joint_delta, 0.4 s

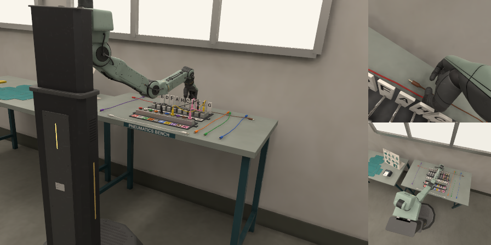R joints 19 54 53 12 -72 -10, 859 -198 898, 1 10 -100, 99 -12 0, 12, tips 22 35 128, 23 78 130, 8 52 89, -13 49 80. Torso joints 550. Base. Camera -1057 -833 1400, 90 31 -31, 34 -94 7

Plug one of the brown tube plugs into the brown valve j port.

R506491457578538504500t500501500i500499500m500500500r500500500 B500500500
